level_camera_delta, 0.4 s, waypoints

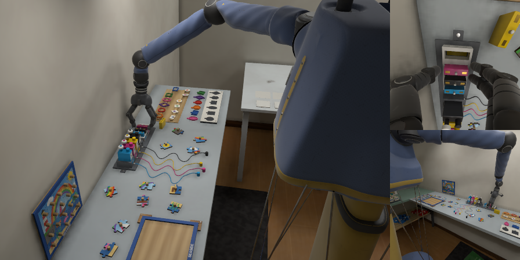R -270 987 1625, -3 99 -16, 99 0 -15, 65, tips 0 -44 176, 15 44 178, -15 44 178. Base. Camera 1842, 1 53 85, 100 -1 0

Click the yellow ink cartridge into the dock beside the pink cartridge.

R504481502501504500499t500500500i500500500m500500500 B500500500
